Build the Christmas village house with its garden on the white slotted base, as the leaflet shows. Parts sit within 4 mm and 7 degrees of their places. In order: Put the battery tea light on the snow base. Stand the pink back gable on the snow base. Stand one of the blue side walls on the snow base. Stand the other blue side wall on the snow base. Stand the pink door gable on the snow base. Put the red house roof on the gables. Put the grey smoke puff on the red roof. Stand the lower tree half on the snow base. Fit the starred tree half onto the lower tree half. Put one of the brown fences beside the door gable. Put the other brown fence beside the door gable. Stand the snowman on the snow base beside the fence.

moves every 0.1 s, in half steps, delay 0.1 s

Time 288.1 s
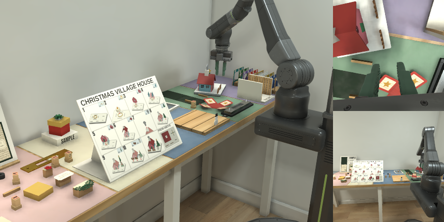C520 R576648802500600501592500461031e602525737

R482506389499506502504
R481504391500506500500
R481504391498506499500
R482506389497506500500
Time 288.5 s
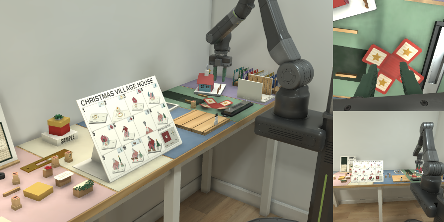C520 R572650778500600501590500456035e601519724

R482506389499504502503
R482504389500504500500
R482504389500506500500
R482506392499506502500
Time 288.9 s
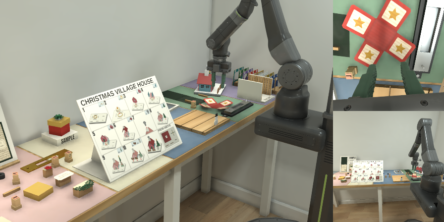C520 R568651756500600501588500453038e600516714

R482506392499506502500
R482506392499506502500
R481506391497506500500
R481506391497506500500
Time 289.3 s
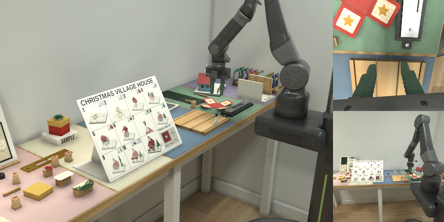C520 R563653729500600501586500449038e599514699

R481508391500508500500
R481510394500510500500
R483510401499510502500
R486514424497510500500
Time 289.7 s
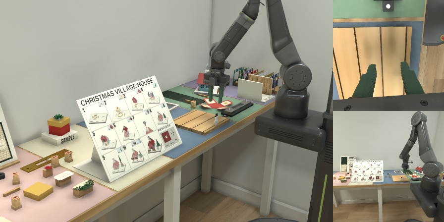C520 R559655706500600501582500443038e597514686

R492516454497508500500
R496510480
R500502494499502502500
hold
